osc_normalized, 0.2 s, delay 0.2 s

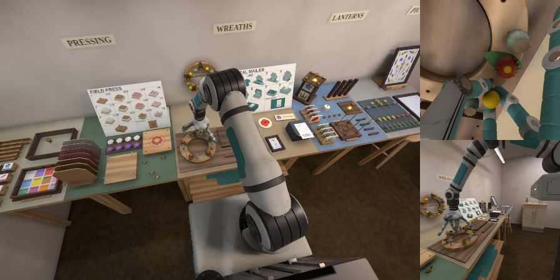R 660 104 64, 5 -4 -100, 82 -56 7, 6, tips 0 -10 146, 105 -34 136, 6 8 147, -8 10 146, -106 -35 135. Base. Camera 13 175 942, 55 -11 -83, -19 -98 0

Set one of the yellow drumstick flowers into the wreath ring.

[0.001, 0.001, -0.021, 0.000, 0.000, 0.000, 0.96, 0.000, 0.000, 0.000, 0.000, 0.000, 0.000, 0.000, 0.000, 0.000, 0.000, 0.000, 0.000, 0.000, 0.000, 0.000, 0.000, 0.000, 0.000]
